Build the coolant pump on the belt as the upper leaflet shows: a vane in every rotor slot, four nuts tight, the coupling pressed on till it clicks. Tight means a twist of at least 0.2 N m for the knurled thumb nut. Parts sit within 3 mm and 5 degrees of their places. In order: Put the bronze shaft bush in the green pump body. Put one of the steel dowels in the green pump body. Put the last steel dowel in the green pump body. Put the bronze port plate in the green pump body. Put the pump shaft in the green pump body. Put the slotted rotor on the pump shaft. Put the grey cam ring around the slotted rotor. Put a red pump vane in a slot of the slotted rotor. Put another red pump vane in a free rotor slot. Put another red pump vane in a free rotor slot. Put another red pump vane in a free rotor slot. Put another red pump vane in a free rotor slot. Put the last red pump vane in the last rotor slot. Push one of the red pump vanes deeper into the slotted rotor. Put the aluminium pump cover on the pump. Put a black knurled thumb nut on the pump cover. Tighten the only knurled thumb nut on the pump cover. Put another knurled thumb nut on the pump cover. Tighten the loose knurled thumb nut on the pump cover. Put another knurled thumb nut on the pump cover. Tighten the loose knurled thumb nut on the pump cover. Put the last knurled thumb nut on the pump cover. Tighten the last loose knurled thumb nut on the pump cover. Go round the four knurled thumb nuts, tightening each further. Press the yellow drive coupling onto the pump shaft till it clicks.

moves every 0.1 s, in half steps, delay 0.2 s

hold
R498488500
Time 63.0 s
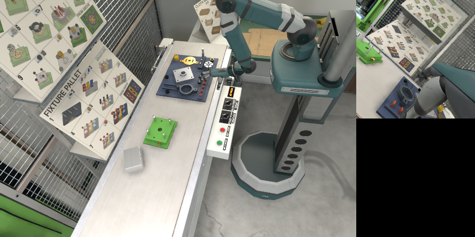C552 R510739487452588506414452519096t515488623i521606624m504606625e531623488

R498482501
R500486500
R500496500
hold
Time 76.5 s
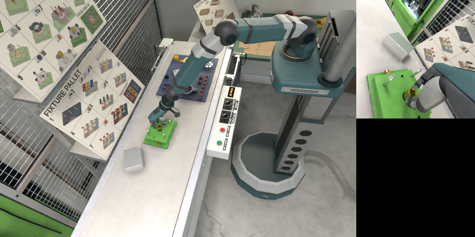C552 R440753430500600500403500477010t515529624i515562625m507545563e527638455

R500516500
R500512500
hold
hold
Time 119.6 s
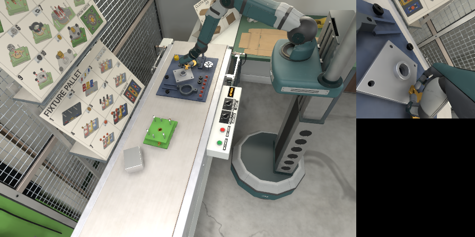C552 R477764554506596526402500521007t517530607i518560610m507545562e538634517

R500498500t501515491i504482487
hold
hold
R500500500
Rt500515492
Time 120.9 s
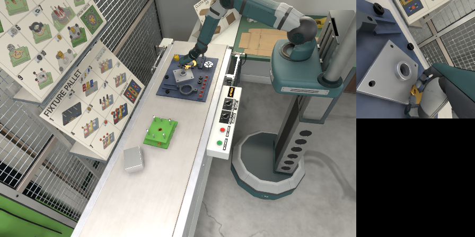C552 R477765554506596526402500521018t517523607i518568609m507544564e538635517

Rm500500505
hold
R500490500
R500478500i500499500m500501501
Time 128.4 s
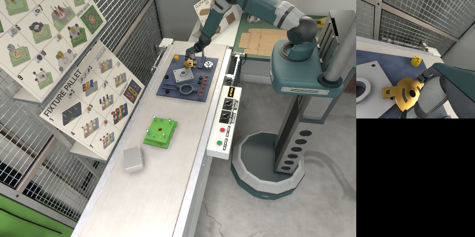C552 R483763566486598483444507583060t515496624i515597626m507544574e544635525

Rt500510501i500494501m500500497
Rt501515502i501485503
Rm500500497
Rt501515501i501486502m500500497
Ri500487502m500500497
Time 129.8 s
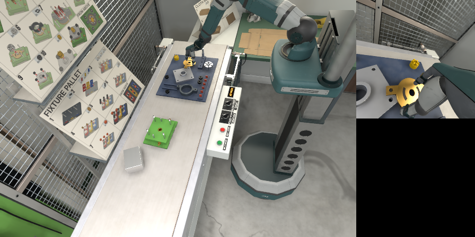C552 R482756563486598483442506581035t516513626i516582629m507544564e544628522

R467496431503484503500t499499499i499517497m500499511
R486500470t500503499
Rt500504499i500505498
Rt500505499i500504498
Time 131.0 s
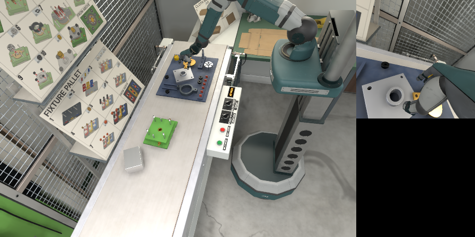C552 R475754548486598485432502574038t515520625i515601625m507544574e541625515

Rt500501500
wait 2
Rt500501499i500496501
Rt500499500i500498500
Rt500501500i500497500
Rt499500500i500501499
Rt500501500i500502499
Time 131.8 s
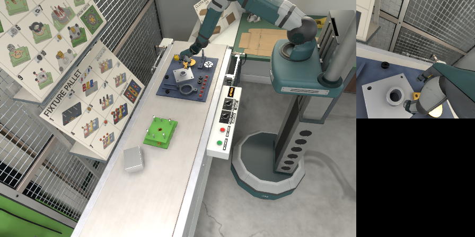C552 R475754548486598485432502574033t515521624i515596627m507544574e541625515

Rt500501500i500504498
Ri500504498
Rt500502500i500509498
hold
Rt500502500
Rt500502500
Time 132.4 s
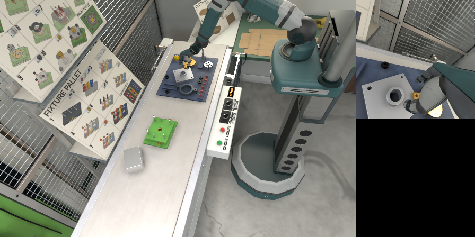C552 R475754548486598485432502574031t515523624i515594627m507544574e541625515

Rt500502500
Rt500502500
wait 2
Rt500501500
hold
Rt500501500
Rt500497500i500499500
Rt500503499i500494502m500500499
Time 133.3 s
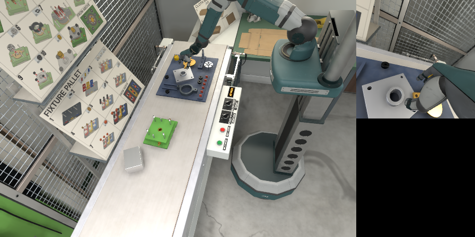C552 R475754548486598485432502574031t515527624i515601625m507544574e541625515

Rt500499500i500499500m499500500
Rt500501500i500500499
Ri500500499m500500501
Ri500497499
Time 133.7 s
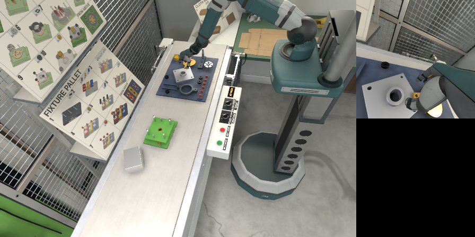C552 R475754548486598485432502574029t515527624i515597626m506544574e541625515

Rt500501500i500496500
Ri500495500
Rt500497500i500495500
Rt500496500i500495500
Ri500495500
Rt500497500i500495500
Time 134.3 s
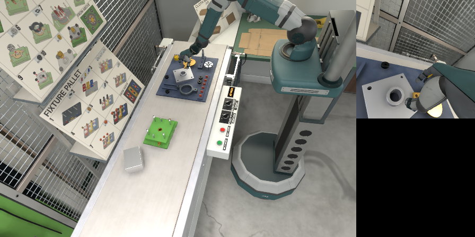C552 R475754548486598485432502574026t515526624i515590625m506544574e541625515

Ri500495500
Rt500498500i500495500
Ri500495500
Rt501498500i500495500
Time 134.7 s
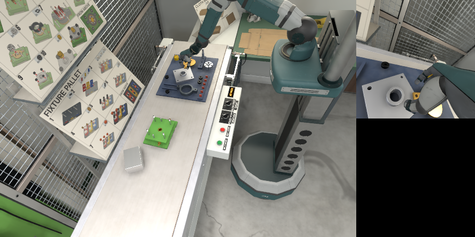C552 R475754548486598485432502574027t515523624i515585625m506544574e541625515

Ri500495500
Rt500498500i500495500
Ri500495500
Ri500495500
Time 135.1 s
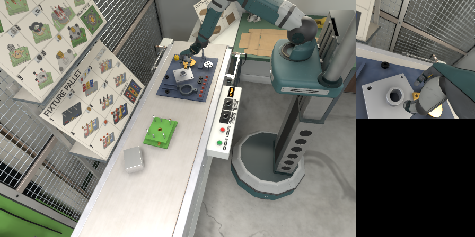C552 R475754548486598485432502574026t515521624i515579625m506544574e541625515

Ri500495500
Ri500495500
Ri500495500
Ri500495500
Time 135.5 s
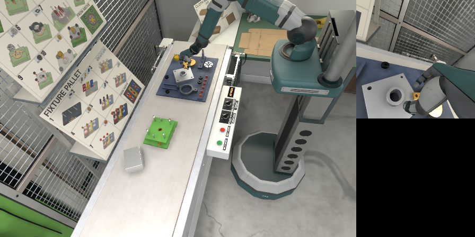C552 R475754548486598485432502574024t515519624i515572625m506544574e541625515

Ri500495500
Ri500495500
Ri500495500
Ri500495500
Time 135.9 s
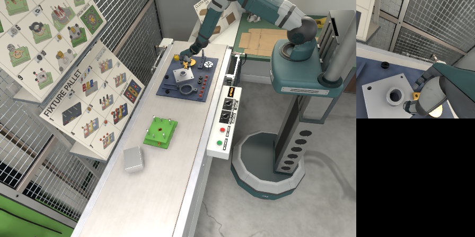C552 R475754548486598485432502574021t515519624i516566626m506544574e541625515

R501500502502498500500t500498500i499512500
R504500511505494497500t500486500i499526500
R505498522508490494500t500474500i499536500
R508498535514486493500t500472499i500531498
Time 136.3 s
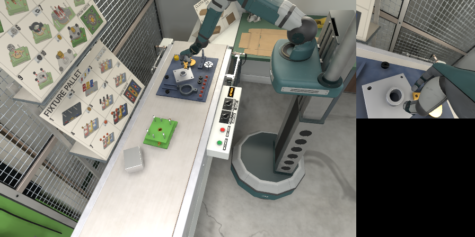C552 R475754549486598486432501573023t515518624i515568626m506544574e541626516

R512498544518482492500i501518497
R515500549521480490500t500491498i501507498
R517500551521480490500
R517500551523480491500
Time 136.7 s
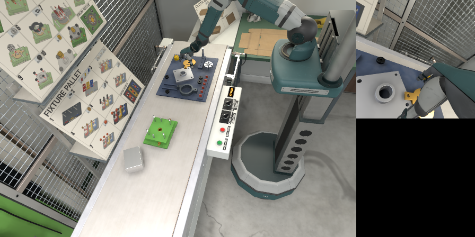C552 R477754556493600495424498565069t515489624i515603625m506544574e542626519

R515498549522482493500
R513498540518486494500
R511500531513490497500
R506500518509494498500
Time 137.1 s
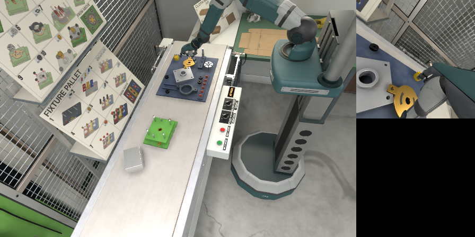C552 R481754567499600509416494553072t515488623i515605624m506544574e544628522

hold
hold
hold
R500502500494504499500
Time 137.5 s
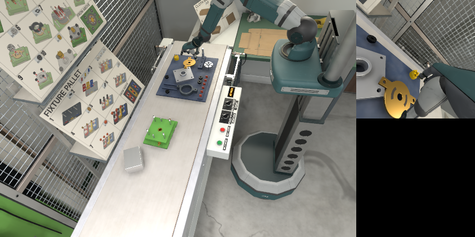C552 R482754570500599514414492550072t515488623i515605624m506544574e545628523

R500502498488508497500
R499504498484514498500
R499506498480518497500
R499510498478520497500
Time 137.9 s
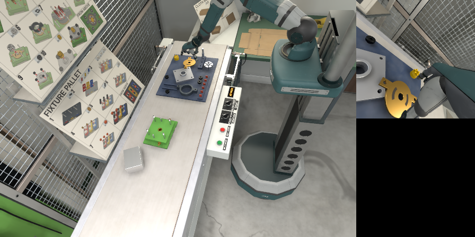C552 R482754570501600508416497555072t515488623i515605624m506544574e545628523

R500514498480520497500
R500528498486514499500
R500538500494508501500
R500538500
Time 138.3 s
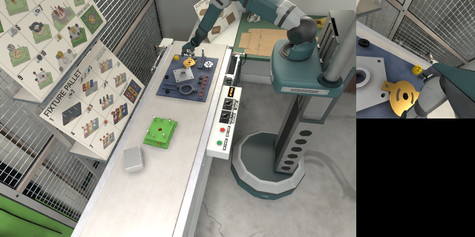C552 R482758569503600494424506565072t515488623i515605624m506544574e544632524

R500528500
R500514500500500500500
R500504500
hold
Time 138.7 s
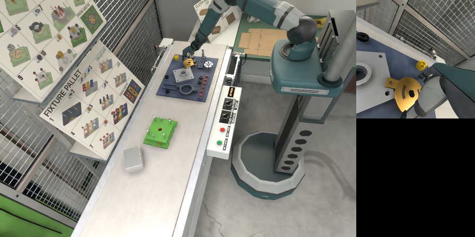C552 R482764569503600493425507566072t515488623i515605624m506544574e543636525

hold
Rt500509501i500495501
hold
Rt500508501i500495501
Rt500506500i500493500
Rt500506500i500493500
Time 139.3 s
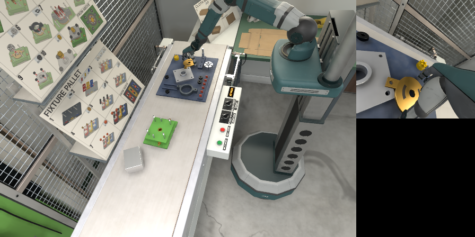C552 R482764569503600493425507566061t515496624i515601625m506544574e543637525

Rt500501500i500493500
Rt500503501i500497501
Rt500512501i500489502m500500498
Rt501522501i501481502m500500497
Rt501526499i501474500m500500497
Rm500500497
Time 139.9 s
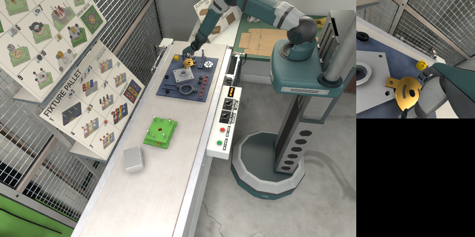C552 R482764569503600493425507566055t515500624i515595625m506544573e543637525

Rm500500497
Rm500500497
Rm500500497
hold
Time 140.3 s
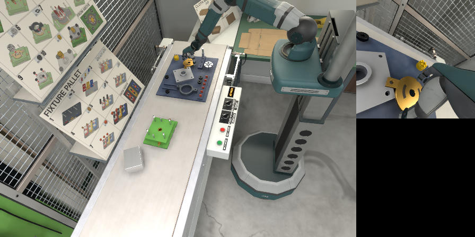C552 R482764569503600493425506566053t515501624i515594625m506544570e543637525

R500492500m500500497
R500478500
R497460495m500500497
R494444482500496500500
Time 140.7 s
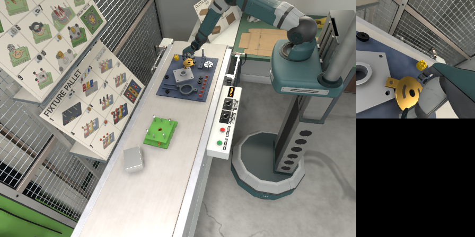C552 R482762569503600493425507566053t515500624i515594625m506544566e543635525

R485448458501492502500
R472466426503486505500t500525500m500501498
R465486404505482505500
R463494395505480505500
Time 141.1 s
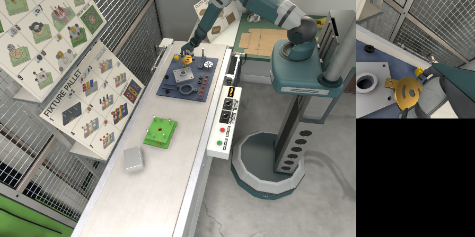C552 R479753560502600494422505562054t515500624i515594625m506544564e543627520

R468504408503482505500
R476514435501488504500
R485518459500492502500
hold
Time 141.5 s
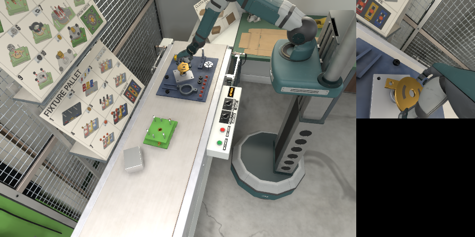C552 R473754543499600497415500552054t514500624i515594625m506545562e539625512

hold
R500498498
hold
hold
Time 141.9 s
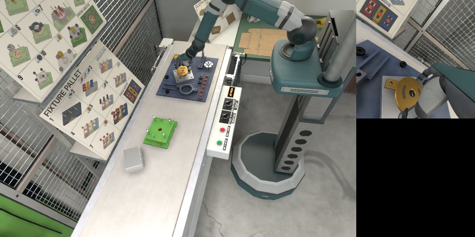C552 R472756541499600497414500551054t514500624i515594625m506545562e538626511

R500506500
R500514500
R500518500
R500514500
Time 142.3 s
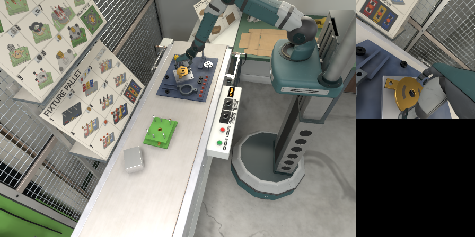C552 R472758540499600497414501551054t514500624i515594625m506545562e537628511

hold
hold
R500500500498504501500t502526499i501476500
R501500502495510505500
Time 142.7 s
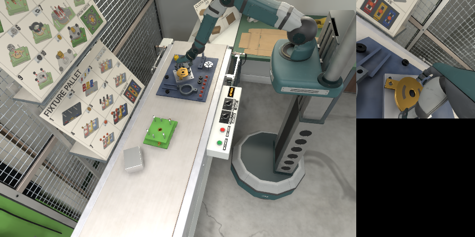C552 R472759540498600497414500551054t514500624i515593625m506545562e536630511

R501500502490516506500
R503500503488520507500
R503500503488522509500
R503500503488522509500
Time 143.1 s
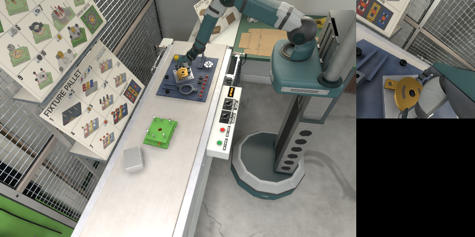C552 R471759541494599491419500559054t515500624i515594625m506545562e537630512

R502500500490518508500
R502500500492512506500
hold
hold
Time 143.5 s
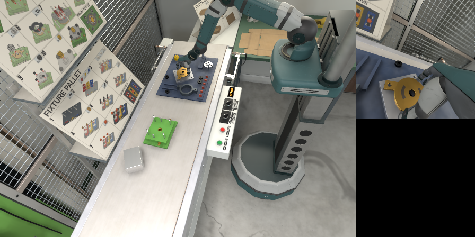C552 R472759541486598485428500569054t515500624i515594625m506545562e537630512

Rt501519501i501482501
Rt500506501i500494501
Rt500499500i500501500
Rt500497500i500503500
Rt500495500i500505500
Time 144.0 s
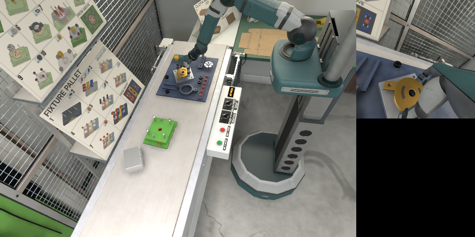C552 R472759541486598485428500569056t514499624i515595625m506545562e537630512

Rt500488498i500511498m500499505
Rt500490498i500508498m500498507
Rt501494499m500498508
R500500500m500500506
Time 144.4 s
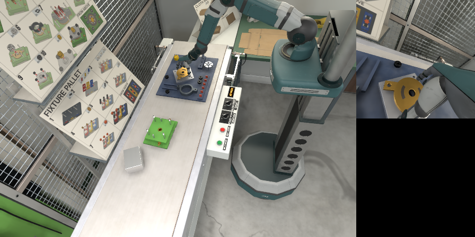C552 R472759541486598485428500569071t514489623i515605624m506544566e537630512

Rm500501505
hold
Rt500501500
hold
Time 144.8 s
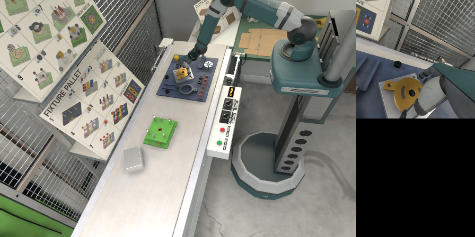C552 R472759541486598485428500569073t515487623i515606623m506544573e537630512

hold
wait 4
R500498500
R500488500
R500476500
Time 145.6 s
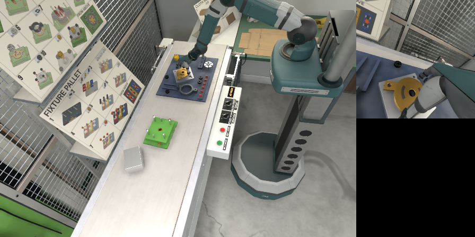C552 R472759541486598485428500569072t515488623i515606623m506544574e537630512

R500472500505492497500
R499474498508484492500
R497482497513476489500
R497490497515472487500
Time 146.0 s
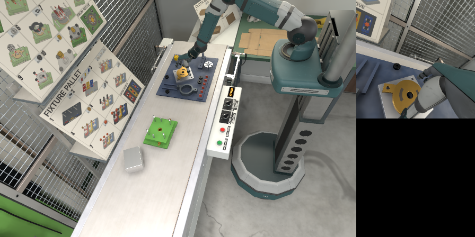C552 R472755541488598487426499567072t515488623i515606623m506544574e538626511

R497494497517470488500
R497496497517470488500
R499496496519470490500
R499498496518472492500
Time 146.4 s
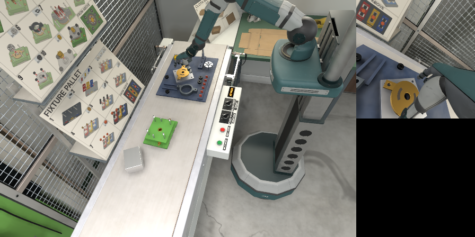C552 R471753541498600497414500551072t515488623i515606623m506544574e538624510

R499498496516476493500
R499500498512482494500
hold
hold
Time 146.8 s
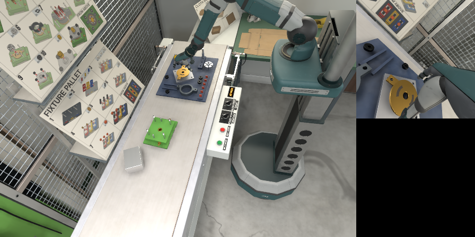C552 R471752540503600508406500535072t515488623i515606623m506544574e538624509

R500498498500500500500
hold
R500500500
hold
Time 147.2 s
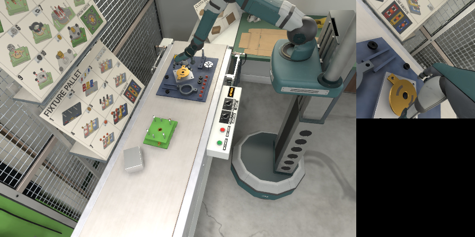C552 R471752540504599511405500531072t515488623i515606623m506544574e538624509

hold
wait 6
R500506500502496499500
R500514500504492499500
R498524500504492499500
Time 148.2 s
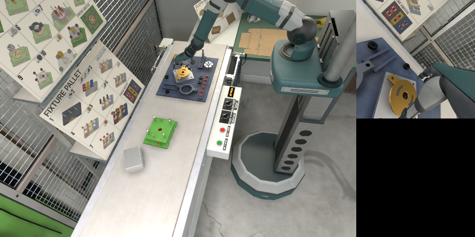C552 R471752540504599511405500531072t515488623i515606623m506544574e538624509

R498530501
R500528502502498500500
R502522500
R500512500
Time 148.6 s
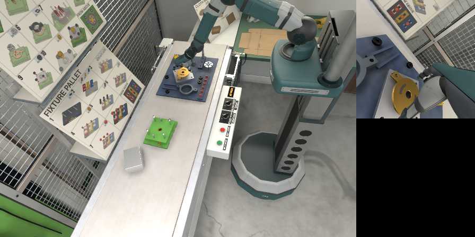C552 R471757540504599514404501527072t515488623i515606623m506544574e536627509

hold
hold
hold
hold
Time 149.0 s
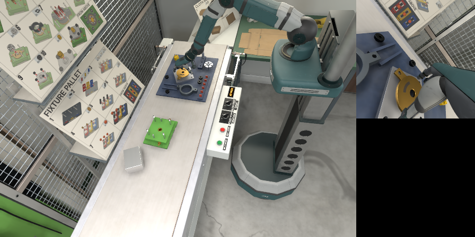C552 R471760541504599514404500527072t515488623i515606623m506544574e536630510

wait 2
Rt500508502i500489502
hold
Ri500490501
Ri500494500
Rt500499500i500498500
Rt500508502i501490501m500500499
Rt500518503i501481501m500500497
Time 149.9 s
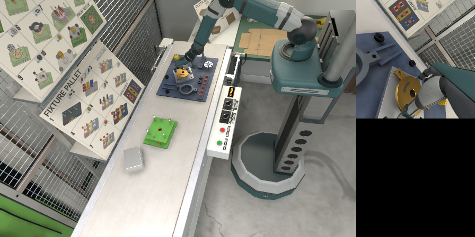C552 R471760541504599514404500527060t515494624i515595625m506544574e536630510

Rt500522503i501477501
Rm500500497
Rt500521501i501476500m500500497
Rm500500497
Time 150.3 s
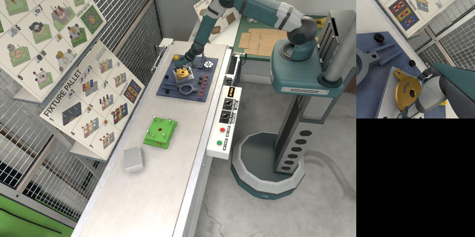C552 R471760541504599514404500527056t515497626i515593626m506544571e536630510

Rt501521502m500500497
hold
R500500500498502500500m500500497
R502500500494508501500
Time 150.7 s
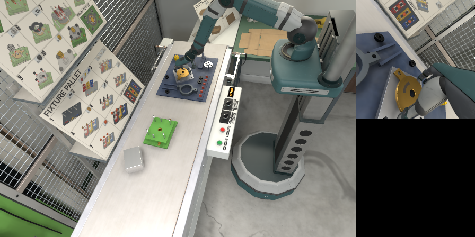C552 R471760541504599514404500527056t515497625i515592626m506544567e536630510

R501500502489516504500
R501500504484524507500m500500497
R501500504482530508500
R503500505479532510500
